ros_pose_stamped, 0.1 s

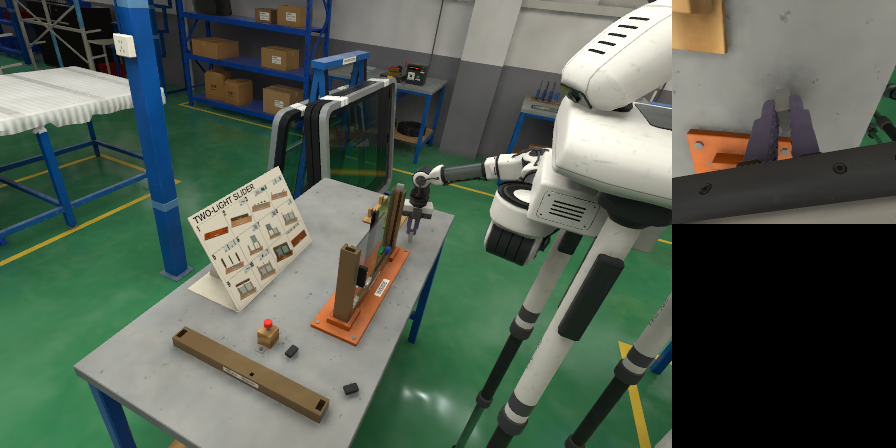R 546 -402 52, 0 -1 -100, -94 -35 0, 12. Base. Camera 304 825 804, 35 -77 -53, -88 -46 9
pose: {position: {x: 0.5456, y: -0.4018, z: 0.0521}, orientation: {x: 0.822, y: -0.569, z: 0.002, w: 0.002}}
gripper: {position: 0.0119}
base: {forward: 0.0000, left: 0.0000, turn_left: 0.000}

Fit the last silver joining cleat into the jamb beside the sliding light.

pose: {position: {x: 0.5306, y: -0.3828, z: 0.0808}, orientation: {x: 0.837, y: -0.547, z: 0.002, w: 0.002}}
gripper: {position: 0.0000}
